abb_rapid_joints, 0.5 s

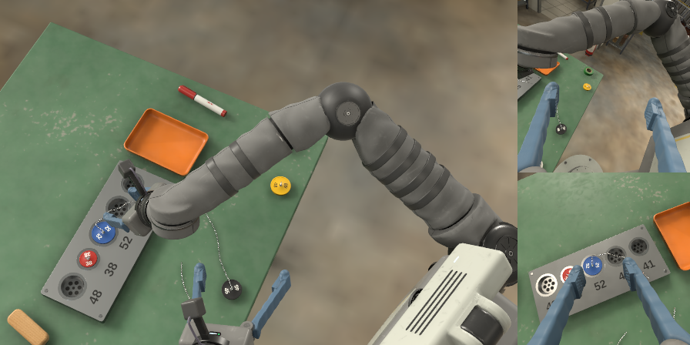R joints 115 1 -116 85 -120 73 67, 643 83 170, 59 2 -81, 4 -100 0, 56. L joints 66 41 -4 143 -111 109 11, 326 102 418, 36 -83 -44, -82 -50 27, 124. Camera 149 378 1475, 24 -37 -90, -76 -65 7
T_ROB_R: MoveAbsJ [114.7,0.6,-116.1,84.9,-120.2,73.0,66.9], vmax, fine, tool0;
T_ROB_R: g_MoveTo 56.0;
T_ROB_L: MoveAbsJ [65.5,40.8,-3.6,143.0,-110.6,108.7,11.2], vmax, fine, tool0;
T_ROB_L: g_MoveTo 124.0;

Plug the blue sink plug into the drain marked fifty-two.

Stop;
